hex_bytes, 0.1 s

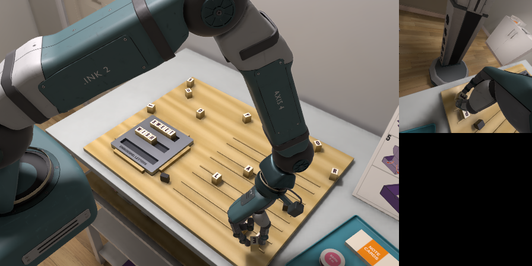R 107 749 473, 25 95 -19, -96 27 9, 6, tips 15 31 124, 16 61 126, 6 44 69. Base. Camera 1627, -1 68 74, 100 1 0

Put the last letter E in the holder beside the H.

7A88517AC8298BA8F4FFF800800800800800800800800800800800800
